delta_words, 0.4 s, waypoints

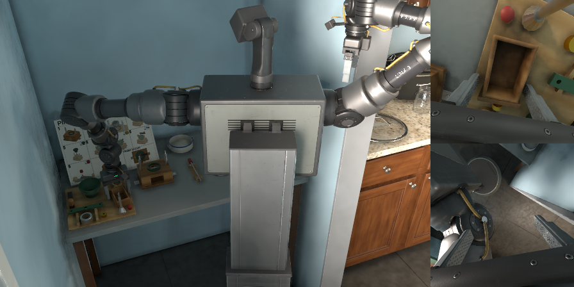R 406 556 1241, 0 100 0, 44 0 90, 110. L -453 1172 1416, 0 100 -1, -88 0 -47, 80. Base. Camera 1201, -2 55 84, 100 3 0

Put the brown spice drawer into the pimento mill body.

R right 1 near 1 L down 1 near 1 tipaway 0 close 40 B500500500
